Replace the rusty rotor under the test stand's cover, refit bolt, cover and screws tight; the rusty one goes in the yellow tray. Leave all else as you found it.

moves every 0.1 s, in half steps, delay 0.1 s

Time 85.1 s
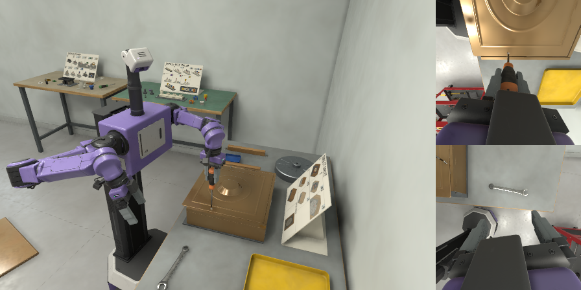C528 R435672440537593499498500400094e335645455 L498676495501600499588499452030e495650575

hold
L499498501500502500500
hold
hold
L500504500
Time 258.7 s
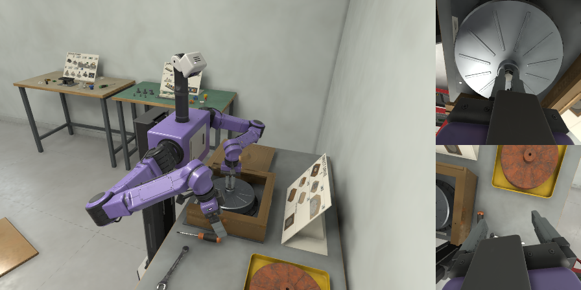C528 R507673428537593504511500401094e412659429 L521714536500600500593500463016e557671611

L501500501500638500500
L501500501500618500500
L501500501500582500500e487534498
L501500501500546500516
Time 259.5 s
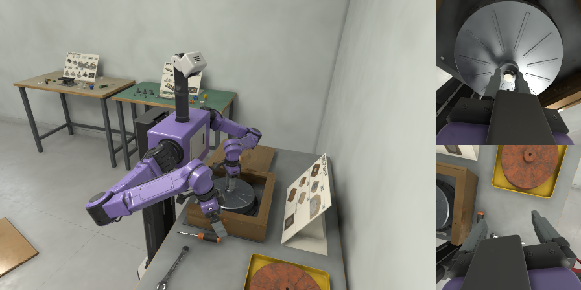C528 R508672428537593504511500401094e412659429 L521714536500600500533500406032e554679610

L499500499500478500500
L500500500500450500500
L500500500500412500500
L499500501499382501500e514462506
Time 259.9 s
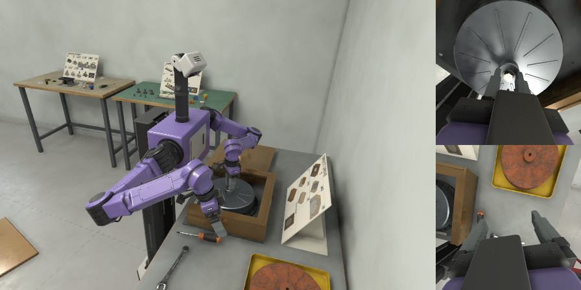C528 R507672428537593504511500401094e412659429 L521714536500600500541500409032e554678610

L500500500499362501500
L500500500500354500500e515454505
L500498500500350500500
L500498500500350500500e513452502
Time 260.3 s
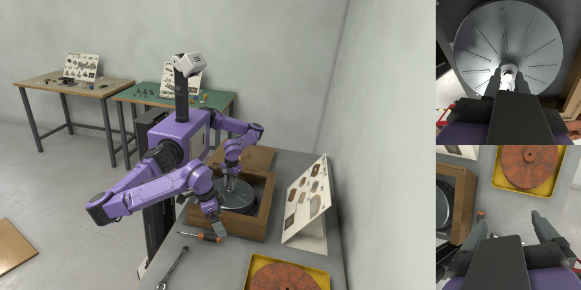C528 R507672428537593504511500401094e412659429 L521714536500600500589500455032e557671611

L500498500500348500500
L500500500500348500500e510452502
L500500500500348500500
L500500500499348501500e506450500
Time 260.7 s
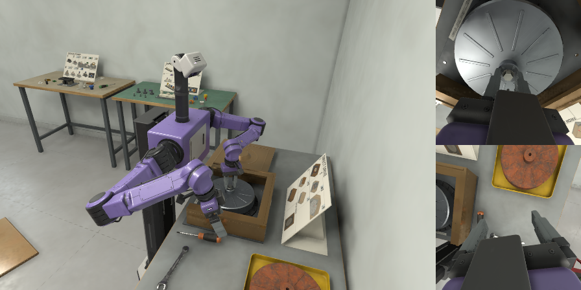C528 R507672428537593504511500401094e412659429 L521714536500600500590500545032e559661611

L500500500499348501500e504448499
L500498500499348501500e502454496
L500498500501348501500
L500498500501348501500e502450496
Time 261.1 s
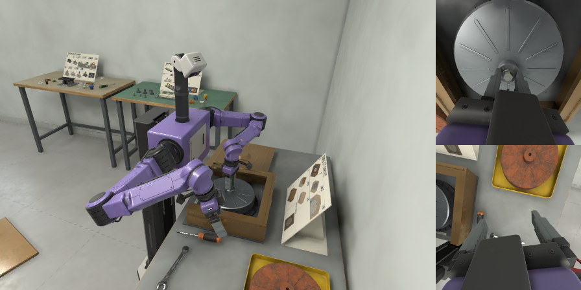C528 R507672428537593504511500401094e412659429 L521714536500600500538500593032e559655611

L500500500501348501500
L500500500500348500500e499452496
L500500500500348500500
L499500501500348500500e496450496
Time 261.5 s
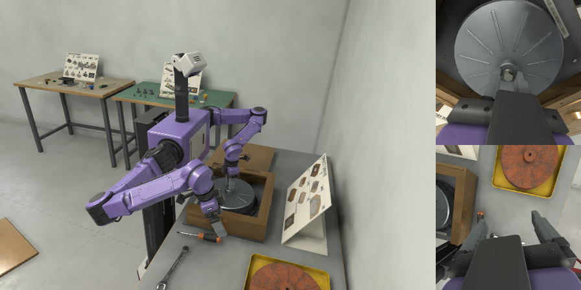C528 R507672428537593504511500401094e412659429 L521714536500600500457500590032e559647610

L499498501500348503500
L500500500500348503500e492450494
L500500500501348501500e491450490
L500500500500348500500
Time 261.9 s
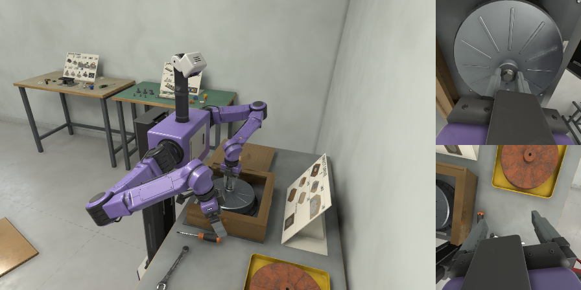C528 R507672428537593504511500401094e412659429 L521714536500600500405500530032e558638609

L500498500500348500500e486446488
L500498500500350500500
L501498501501348501500e482448489
L501500501500348503500
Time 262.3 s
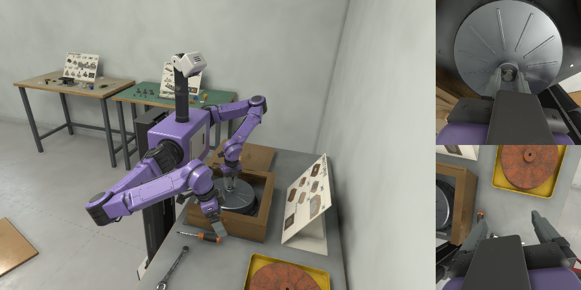C528 R507672428537593504511500401094e412659429 L521714536500600500413500450032e556630606

L500500500499348501500e477446486
L500500500500350500500
L500500500500364500500e475448482
L500498500500382500500
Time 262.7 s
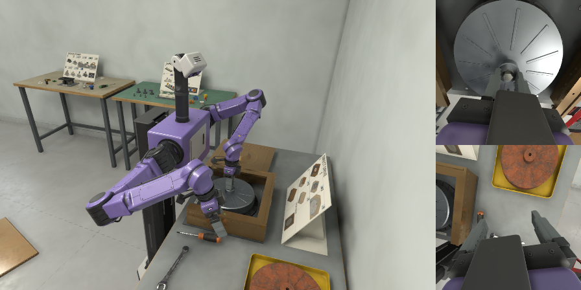C528 R507672428537593504511500401094e412659429 L521714536500600500478500402032e553621604

L500498500500418500500
hold
hold
hold
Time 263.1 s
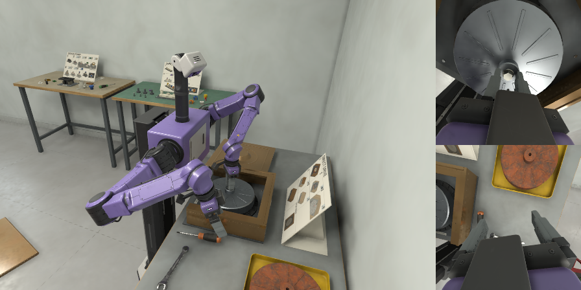C528 R507672428537593504511500401094e412659429 L521714536500600500530500405032e549614602

hold
hold
L500500500500500500468
hold
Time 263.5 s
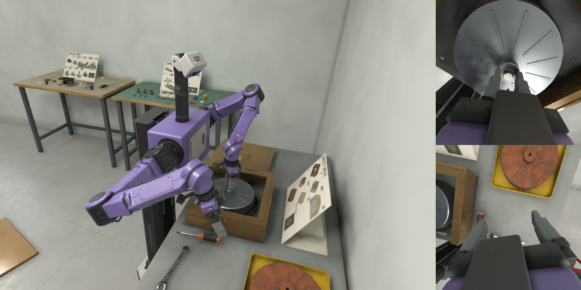C528 R507672428537593504511500401094e412659429 L521714536500600500532500405032e549614601

hold
hold
L500500500500502500500
L500500500500522500500e510516507
L500500500500552500500
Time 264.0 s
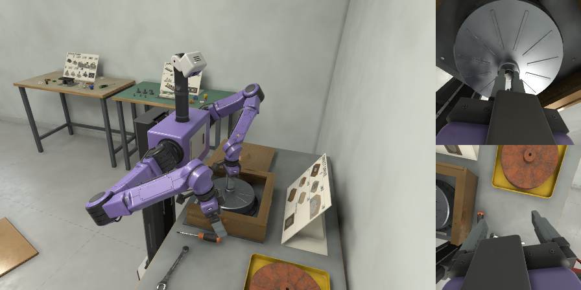C528 R507672428537593504511500401094e412659429 L521714536500600500532500405016e549614601

L500500500500590500500e523542517
L500500500500622500500
L500500500500644500500e529560520
L500500500500654500500
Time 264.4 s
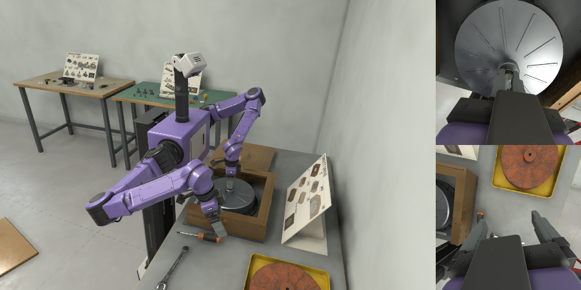C528 R507672428537593504511500401094e412659429 L521714536500600500484500401016e552619603

L500500500500658500500e527562521
L500500500500658500500e523564517
L500502500499658499500
L500502500499658499500e518560516
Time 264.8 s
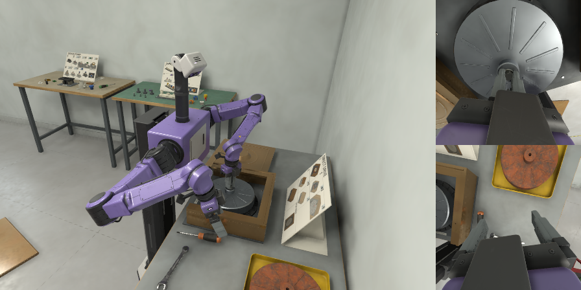C528 R507672428537593504511500401094e412659429 L521714536500600500415500447016e556629606

L500502500500658500500e516562515
L500502500500660500500
L500502500500660500500e511556512
L500502500500660500500e508556509
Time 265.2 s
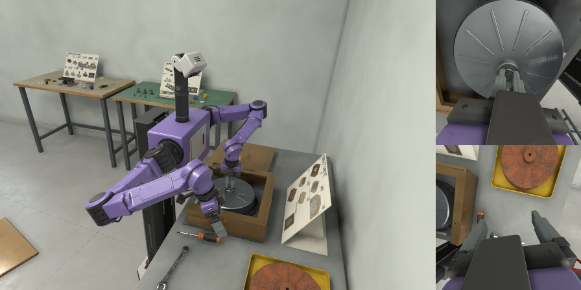C528 R507672428537593504511500401094e412659429 L521714536500600500405500531016e558638608

L500502500500658500500
L500502500500658500500e505558509
L500502500499658499500
L500502500499660499500e501558507
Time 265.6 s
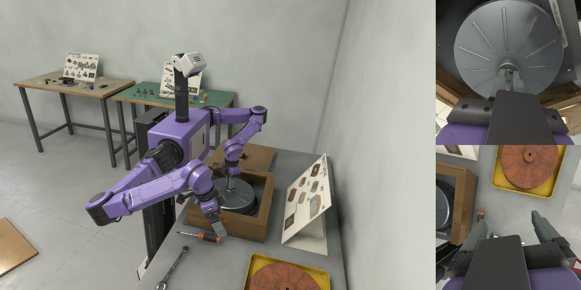C528 R507672428537593504511500401094e412659429 L521714536500600500461499592016e559646609

L500502500500660500500e500558506
L500502500500660500500
L500502500500658500500e497554506
L500502500500658500500e494556503
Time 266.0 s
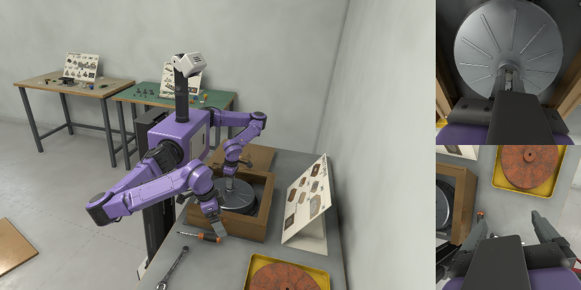C528 R507672428537593504511500401094e412659429 L521714536500600500545500589016e559655610

L500502500500658500500
L501502501500660500500e491558505
L501502501500660500500
L501502501500658500500e488558505
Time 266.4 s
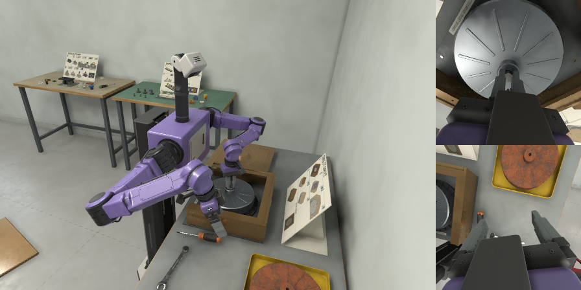C528 R507672428537593504511500401094e412659429 L521714536500600500597500523016e559663611

L501502501500644500500
L501502501500624500500e487548501
L501502501500586500500
hold
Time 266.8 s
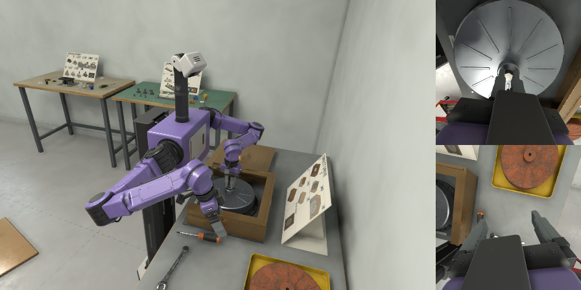C528 R507672428537593504511500401094e412659429 L521714536500600500587500450016e557671611

hold
L501502501500508500500
hold
hold
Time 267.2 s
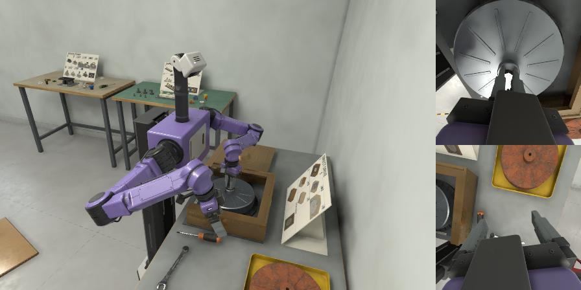C528 R507672428537593504511500401094e412659429 L521714536500600500579500438016e556673611

hold
L501502501500500500524
hold
hold
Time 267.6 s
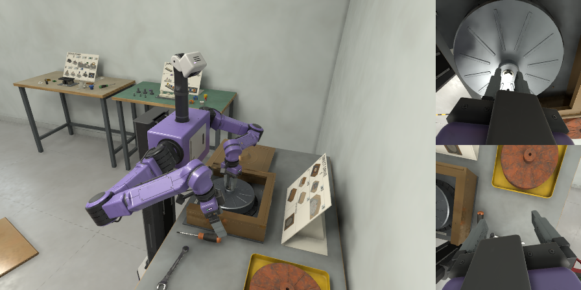C528 R507672428537593504511500401094e412659429 L521714536500600500578500438040e556674611

hold
hold
L500488500
L500476500
L500456500
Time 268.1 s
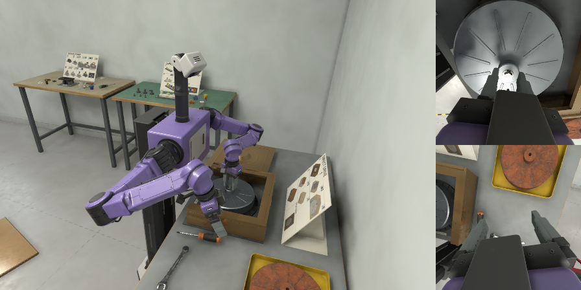C528 R507672428537593504511500401094e412659429 L521713536500600500578500438040e556673611

L500442500
L500438500
L499446501500498500540
L503462506500492500540e507470505
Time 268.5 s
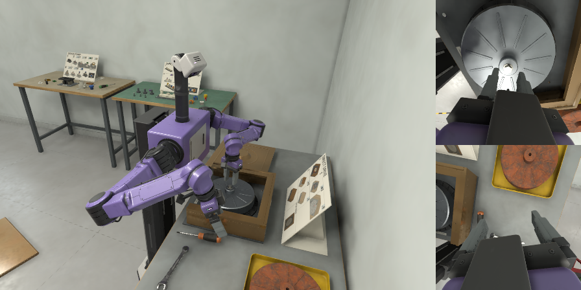C528 R507672428537593504511500401094e412659429 L521704536500600500578500438054e558665610

L508476512500480500539e504478513
L519482523503460500500e503472527
L528484537506440500500e502458541
L537482550507416499500e500446557
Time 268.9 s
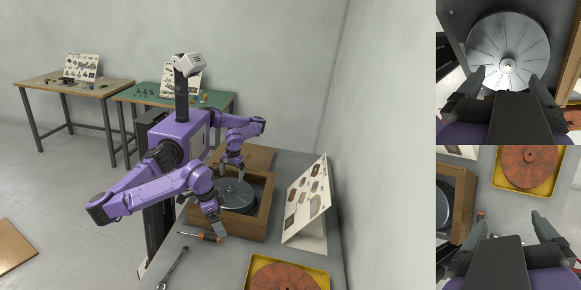C528 R507672428537593504511500401094e412659429 L523700539500600501588501453093e559660613

L544478560510400499500e497436571
L548474567510388499500e489436583
L551472573511382500500e482436584
L548474576511380503500e475444591
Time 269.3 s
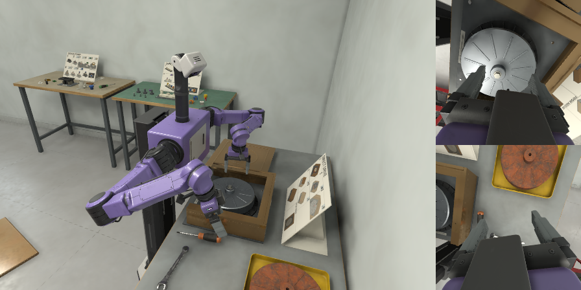C528 R507673428537593504511500401094e412659429 L530697549498600506600501508093e558650625

L545472578510380505500e466448599
L543474580508380506500e457458601
L542474581508380509500e450470603
L540474582508380509500e443478601
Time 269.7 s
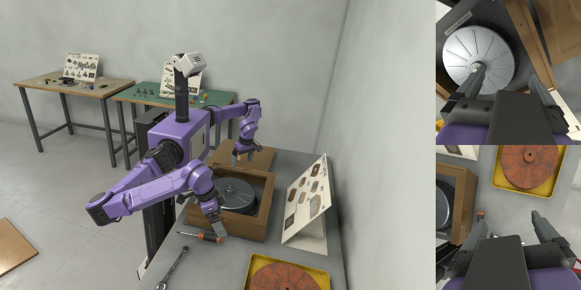C528 R507673428537593504511500401094e412659429 L536693560492599507579502561093e553645637

L540472582507380510500e436484596
L540474580507380510500e432494595
L540474580507380510500
L542474578504380510500
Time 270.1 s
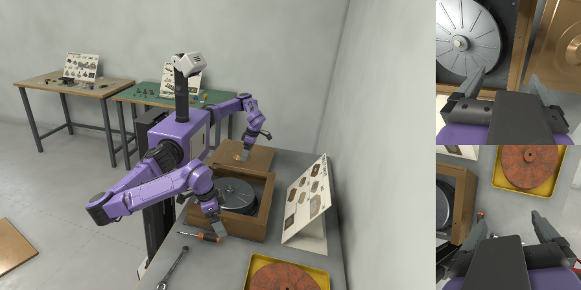C528 R507672428537593504511500401094e412659429 L543689574483598501517502599093e541642656

L543474577501380510500
L544474574498380510500
L544474574495380510500
L544474574495380510500
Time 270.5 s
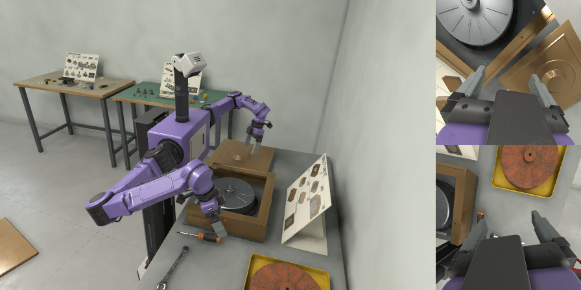C528 R507672428537593504511500401094e412659429 L549685584481598489460502592093e531643666

L546474574494380508500
L546474574494382508500
L549474574493382507500
L551474576491380505500
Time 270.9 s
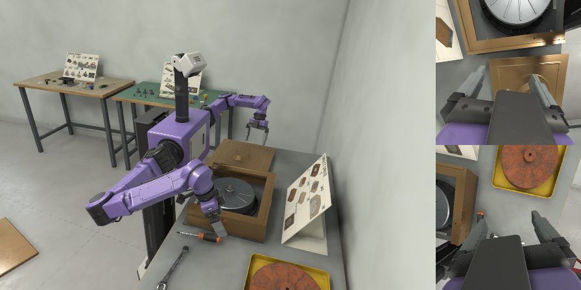C528 R507672428537593504511500401094e412659429 L556681596488596475413502548093e517649675

L552472577490380504500
L553474579491380502500e434524520
L555472577490382501500
L552476574492388500500
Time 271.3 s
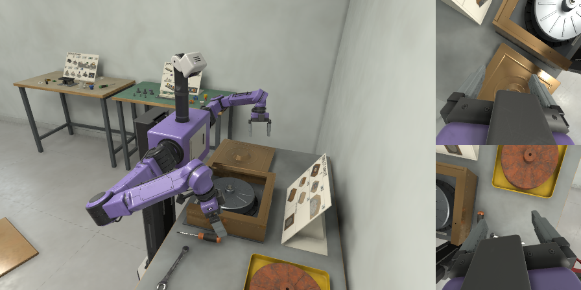C528 R507672428537593504511500401094e412659429 L564677608506595468401501485093e505655679

L548476567492398497500
L537482555494420497500
L527486541496440498500
L516492526497464500500
